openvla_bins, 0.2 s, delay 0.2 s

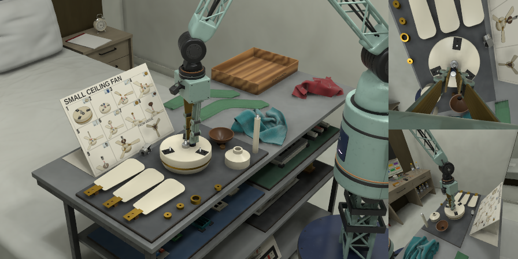R -7 20 1848, 0 86 51, -46 -46 76, 19. Base. Camera 1885, 0 -86 -51

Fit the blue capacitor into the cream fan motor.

128 128 128 128 128 128 13 128 128 128
